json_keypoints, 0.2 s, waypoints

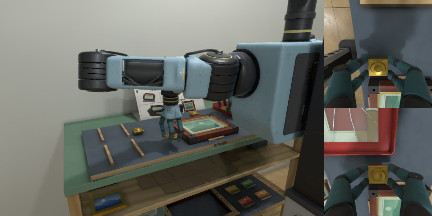R 486 -180 81, 1 0 -100, -100 0 -1, 38, tips 18 -27 131, 19 27 131, -19 27 131, -19 -27 131. L 344 217 63, 0 0 -100, 100 -1 0, 38, tips 18 27 131, 19 -27 131, -19 -27 131, -19 28 131. Base. Camera -313 543 416, 87 -38 -31, -41 -91 -2
{"right": {"points": [485.1, -179.4, 201.1, 515.3, -179.5, 81.3, 457.2, -179.8, 80.8], "thumb": [18.3, -27.0, 130.7], "index": [18.6, 27.4, 130.7], "middle": [-18.6, 27.3, 131.0], "ring": [-18.6, -27.0, 130.9]}, "left": {"points": [343.9, 216.8, 182.6, 373.4, 216.3, 62.7, 315.1, 216.8, 62.6], "thumb": [18.4, 27.3, 130.5], "index": [18.6, -27.1, 130.8], "middle": [-18.6, -26.9, 131.0], "ring": [-18.6, 27.6, 130.8]}, "base": [0.0, 0.0, 0.000]}

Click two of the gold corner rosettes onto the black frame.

{"right": {"points": [369.6, -105.1, 231.2, 392.0, -104.5, 111.3, 348.2, -104.3, 111.1], "thumb": [18.2, -13.5, 126.9], "index": [18.6, 5.0, 123.8], "middle": [-18.6, 3.9, 123.9], "ring": [-18.6, -4.1, 124.0]}, "left": {"points": [334.8, 146.9, 230.5, 356.6, 146.3, 110.6, 313.4, 146.4, 110.5], "thumb": [18.4, 13.2, 127.0], "index": [18.6, -4.5, 123.9], "middle": [-18.6, -3.8, 123.4], "ring": [-18.6, 5.0, 123.8]}, "base": [0.1, 0.4, 0.000]}
